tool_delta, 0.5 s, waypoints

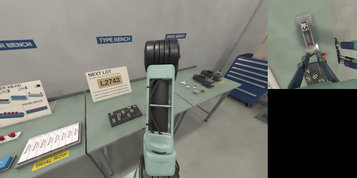R 147 529 567, 0 100 0, 42 0 -91, 27. Base. Camera 633, 0 58 82, 100 0 0

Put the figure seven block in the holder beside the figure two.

R579499513500501500491 B500500500
